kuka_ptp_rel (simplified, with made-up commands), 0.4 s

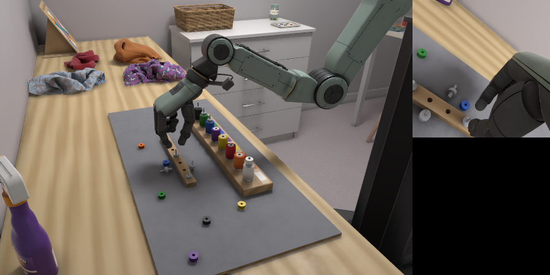R joints 6 22 96 6 -81 -8, 709 -25 69, 1 0 -100, 100 6 1, 6, tips 19 39 148, 21 74 150, 8 53 89, -13 49 80. Torso joints 617. Camera 867 746 512, -26 -83 -48, -95 30 0

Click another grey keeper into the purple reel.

PTP_REL {A1 0.05, A2 -0.74, A3 -1.68, A4 0.08, A5 2.40, A6 -0.29}
GRIP(3.1)
SET_thumb({thumb_x -0.1, thumb_y 2.9, thumb_z -0.1})
SET_index({index_x 0.1, index_y -3.8, index_z 0.1})
